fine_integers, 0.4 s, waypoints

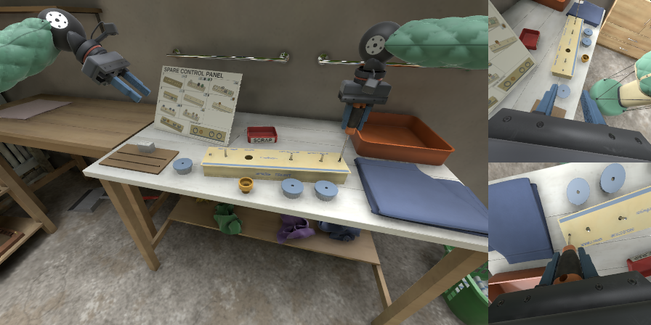R 712 -271 187, 0 0 -100, 11 99 0, 33. L 687 341 272, 0 -71 -71, -100 -1 0, 44. Base. Camera 147 8 440, 81 6 -59, 8 -100 0
71153,-27066,18728,1741,31357,-55,3271,68676,34147,27188,17642,-17539,7328,4433,0,0,0

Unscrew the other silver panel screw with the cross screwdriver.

71175,-26759,18515,-12719,28724,-30,0,68708,34088,27188,17687,-17557,7255,4356,-7,4,8
